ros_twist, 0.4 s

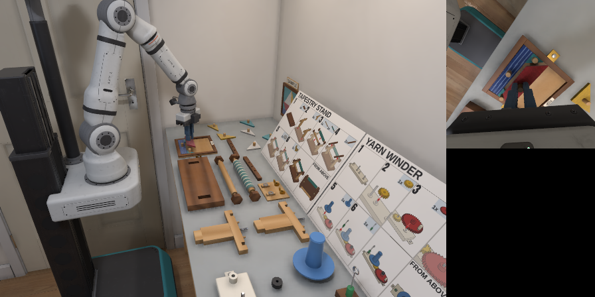R 398 149 53, -1 0 -100, 74 67 -1, 10. Base. Camera 217 -1078 638, 23 86 -46, 96 -27 -1

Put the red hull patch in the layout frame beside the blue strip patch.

twist: {linear: {x: 0.002, y: -0.005, z: -0.058}, angular: {x: 0.01, y: -0.03, z: 0.00}}
gripper: {position: 0.000}
cmd_vel: {linear: {x: 0.000, y: 0.000}, angular: {z: 0.000}}
